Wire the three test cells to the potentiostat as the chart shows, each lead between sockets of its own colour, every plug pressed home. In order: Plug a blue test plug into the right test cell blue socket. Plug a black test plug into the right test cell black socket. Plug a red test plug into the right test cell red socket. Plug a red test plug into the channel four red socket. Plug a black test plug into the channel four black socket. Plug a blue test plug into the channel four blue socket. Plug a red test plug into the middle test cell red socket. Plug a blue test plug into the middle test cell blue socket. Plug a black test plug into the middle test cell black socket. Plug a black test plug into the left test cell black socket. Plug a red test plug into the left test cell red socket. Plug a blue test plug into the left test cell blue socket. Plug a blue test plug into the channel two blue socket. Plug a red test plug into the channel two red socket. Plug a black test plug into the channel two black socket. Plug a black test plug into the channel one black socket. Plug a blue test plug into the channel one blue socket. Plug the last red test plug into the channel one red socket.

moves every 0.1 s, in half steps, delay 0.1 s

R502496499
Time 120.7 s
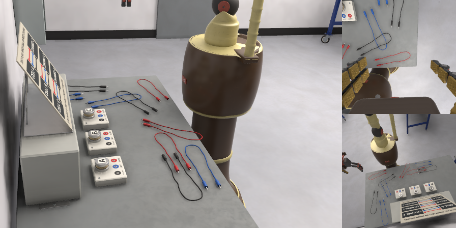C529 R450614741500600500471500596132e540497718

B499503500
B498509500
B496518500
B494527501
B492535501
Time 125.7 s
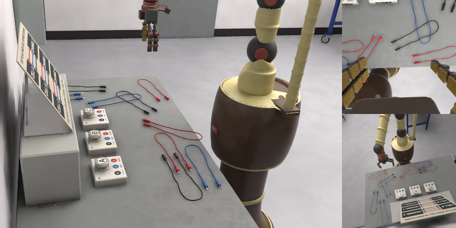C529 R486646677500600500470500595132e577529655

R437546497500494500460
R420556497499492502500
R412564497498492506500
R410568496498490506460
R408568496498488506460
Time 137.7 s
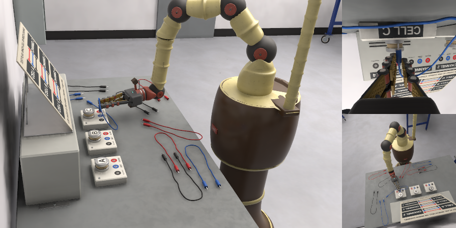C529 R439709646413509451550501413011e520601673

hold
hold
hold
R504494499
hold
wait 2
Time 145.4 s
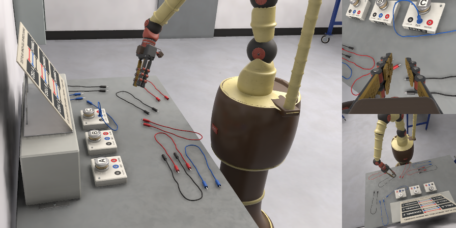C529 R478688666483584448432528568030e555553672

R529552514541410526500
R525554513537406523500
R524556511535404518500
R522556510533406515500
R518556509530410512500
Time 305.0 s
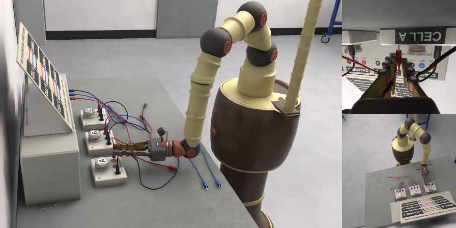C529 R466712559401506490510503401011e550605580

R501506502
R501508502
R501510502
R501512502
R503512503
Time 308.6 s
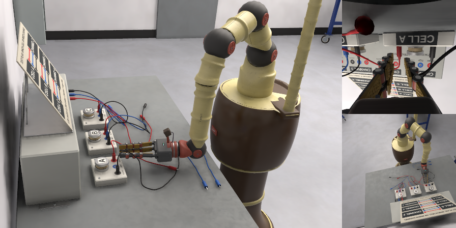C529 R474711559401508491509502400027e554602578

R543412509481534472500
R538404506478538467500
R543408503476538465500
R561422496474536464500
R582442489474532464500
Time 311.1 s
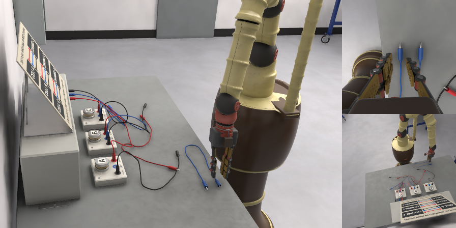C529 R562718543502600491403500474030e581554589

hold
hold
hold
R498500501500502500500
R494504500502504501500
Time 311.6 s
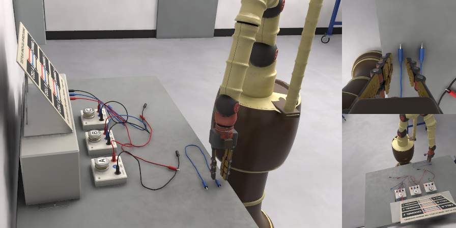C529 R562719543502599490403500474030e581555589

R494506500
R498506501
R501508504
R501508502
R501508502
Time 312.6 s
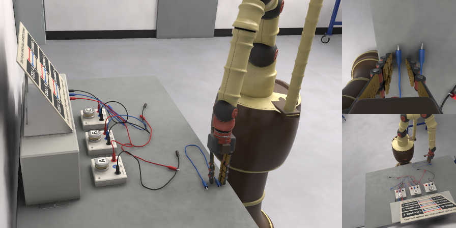C529 R561724543502600491403500476030e579559585

hold
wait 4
R501498502500500500470
hold
hold
hold
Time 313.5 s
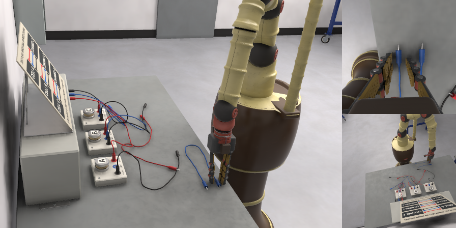C529 R561724543502600491403500476030e579559585

hold
hold
hold
hold
hold
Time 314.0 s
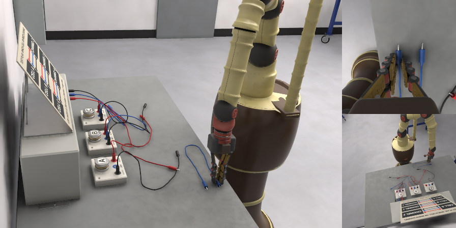C529 R561724543502600491403500476012e579559585

hold
hold
hold
R499478504
R497456505
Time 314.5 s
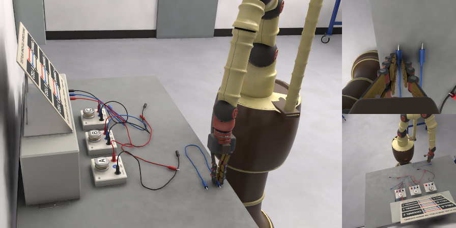C529 R561724543502600491403500476011e579559585

R495436505505494505500
R492426506511484513500
R490416506517476521500
R490410506520470526500
R488406505521468529500
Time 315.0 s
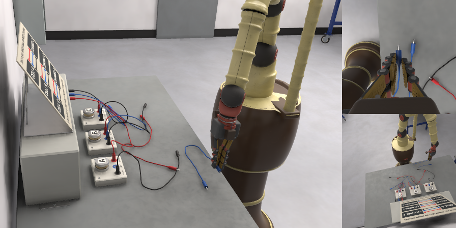C529 R559706544492600499407492463011e585548593

R486406507523466531500
R482406506522466533500
R478408506522468535500
R465416513522472535500
R449428521522476535500
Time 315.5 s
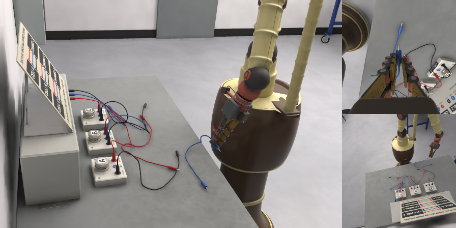C529 R554682546463592511428479434011e597538602

R433452527520480532500
R421474531520484534500
R415496533522484535500
R416508534521482537500
R418514534521482537500
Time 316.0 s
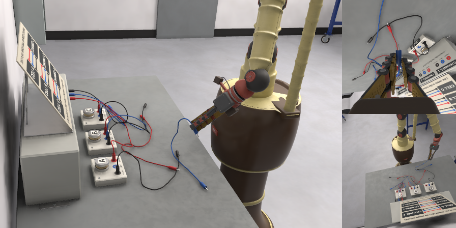C529 R534674553436574519447476419011e598539603

R418514534522480535500
R418516534522480535500
R419516532520480534500
R419518530520478534500
R419520526520478534500
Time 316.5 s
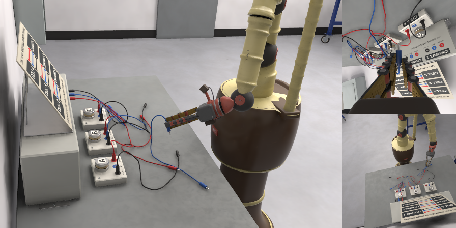C529 R512679562414547518469480407011e590550593

R419524516520476534500
R420526505520472532500
R422530491521470530500
R425534480517470529500
R433538465512474524500
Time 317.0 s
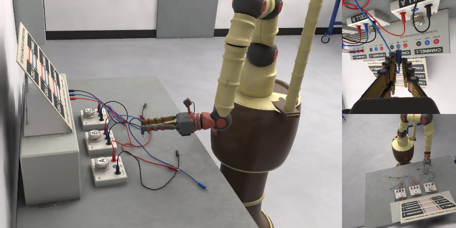C529 R489687563402519503496494400011e573570584

R441542459510478517500
R445546456506486510500
R450552462
R461554469500496500500
R473552478
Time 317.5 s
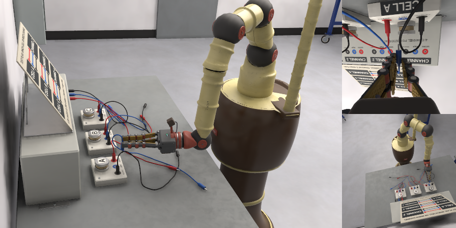C529 R473700552401508492508500400011e559591578

R483542487
R489530493
R496514499
hold
hold
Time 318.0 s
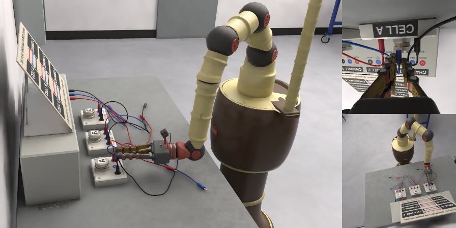C529 R469708549401508490510500400011e554601575

hold
R500502500504500501500
R498506499
R500508500502500501500
R499506502
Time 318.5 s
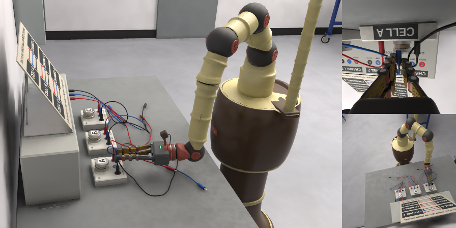C529 R469710549401508491510502400011e554602575

R501506502
R503506503
R503506503
R501506502
R501510502
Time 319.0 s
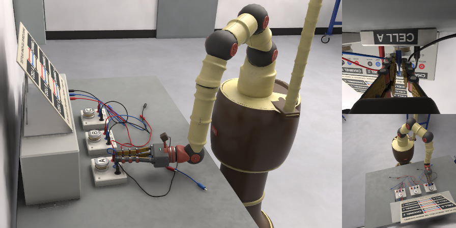C529 R469712549401507491510503400011e554605574

R501510502
R503510503
R503510503
R503512503
R503516503501500498500
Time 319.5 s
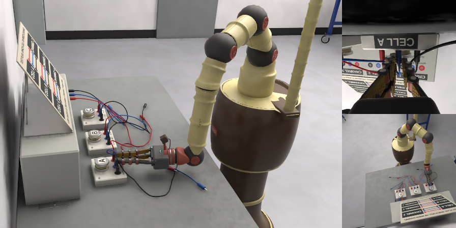C529 R469714549401507491509503400011e553607574

R503518503
R503520503
R503518503
R503522503
R501496502501500498500
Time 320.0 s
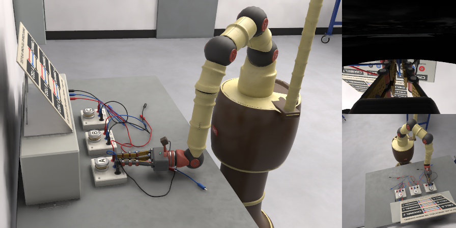C529 R469715549400505491509503400012e553610573

hold
hold
hold
hold
hold
R505496503499498496500
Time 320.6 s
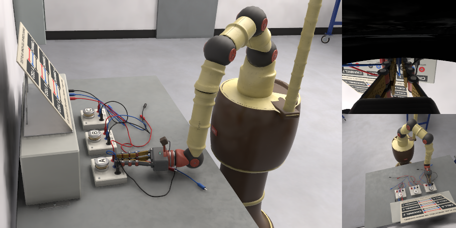C529 R469715549401506491509503400011e553609573

R505494503
hold
hold
hold
R501496502
hold
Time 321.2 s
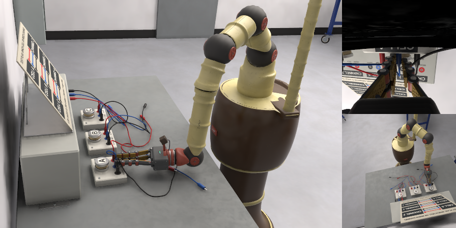C529 R469715549401508491510503401011e553608574

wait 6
R501496502500500500511
hold
hold
hold
hold
hold
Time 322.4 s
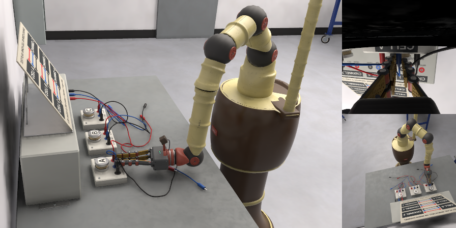C529 R469715549401508491510503401013e553608574

hold
hold
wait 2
R520488503500498500507
R538478506
R552466508498506493500
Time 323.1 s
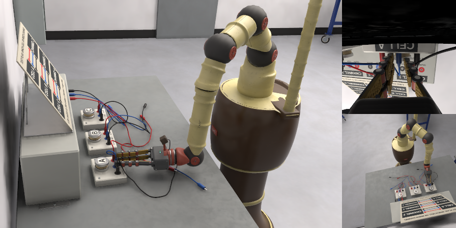C529 R470715549401508490510503401023e554607574

R556456509498516485500
R550438507496524478500
R544428508493530471500
R535420507492536467500
R529418506493536465500
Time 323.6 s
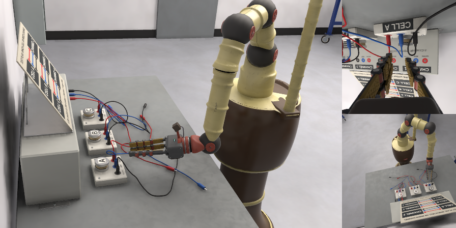C529 R484702551403523504495499400030e567586574

R537422500491534462500
R551432495488530461500
R567446489488526461500
R578462486488524461500
R584478479486520461500
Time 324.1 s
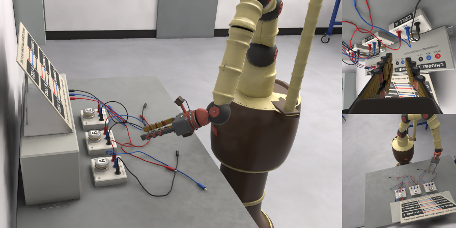C529 R496684550420555526467496406030e578558583

R587490478484518460500
R584498479484516460500
R585504477482516460500
R585512477481514462500
R584522479481514462500
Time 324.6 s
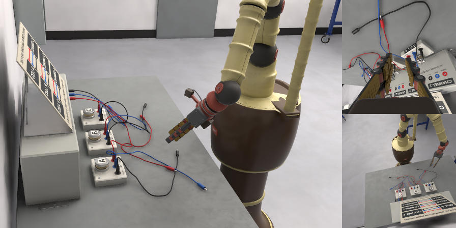C529 R519683543449582526451497413030e584548590

R577538481479514461500
R569552483477514463500
R556564486477516463500
R544572489476518465500
R534578490476520467500
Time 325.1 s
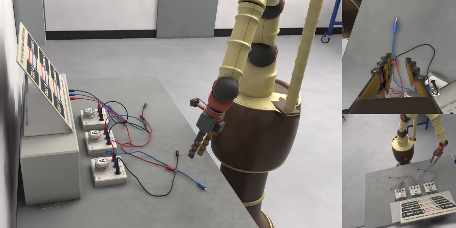C529 R538694538481597513439499421030e582547590

R529578493477520471500
R519570497479516478500
R511560499482512483500
R504546501488508491500
R500532500
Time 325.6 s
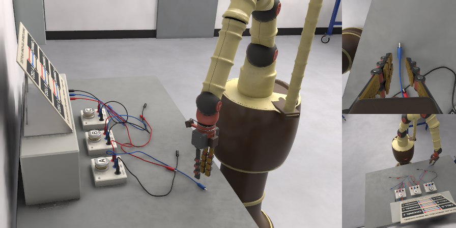C529 R545714536504600496427501431030e572556586

R501516502
hold
hold
hold
R499496502
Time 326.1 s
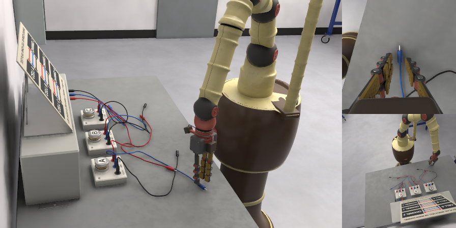C529 R545719536505600494426500433030e570559584

R495498503501502498500
R493502504
R495504505500502500500
R499506504
R501506502
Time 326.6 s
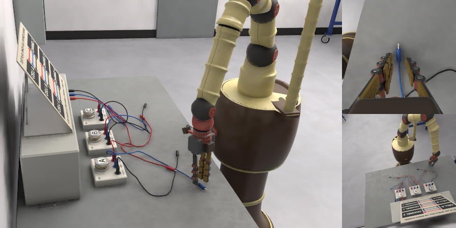C529 R543720536506600494425501434030e569560584

R501508502
R501508502
R501508502
R501508502
R501508502
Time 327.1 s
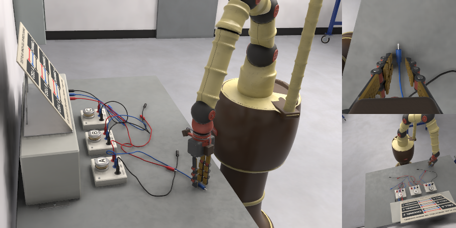C529 R543723536506600494425501434030e568562583

R501504502
R501496502
hold
hold
hold
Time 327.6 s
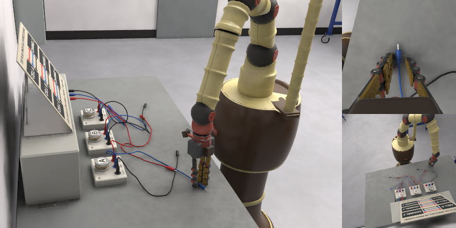C529 R543724536506600494425501434030e568563582

hold
hold
R501496502500500500471
hold
hold
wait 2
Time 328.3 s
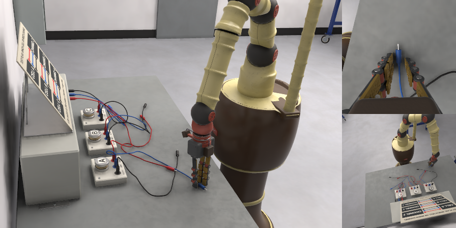C529 R543724536506600494425501434023e568563582

hold
hold
hold
hold
hold
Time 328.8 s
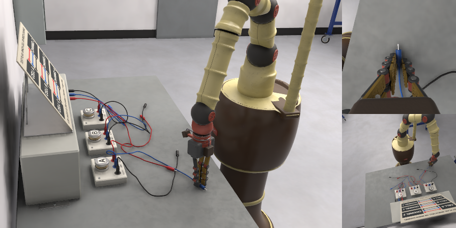C529 R543724536506600494425501434012e568563582

hold
hold
R497472503500510500500
R491446504500520500500
R486418505500526500500
R483404508502532501500
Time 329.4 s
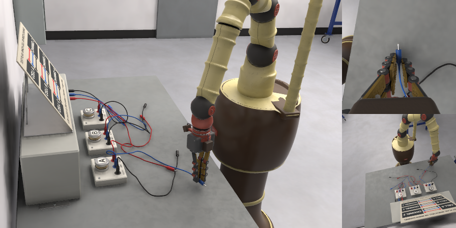C529 R542717536505600493419500441012e569559585

R475392510502536501500
R466388512504540501500
R446396517504546501500
R428410522502550501500
R408430527502552501500
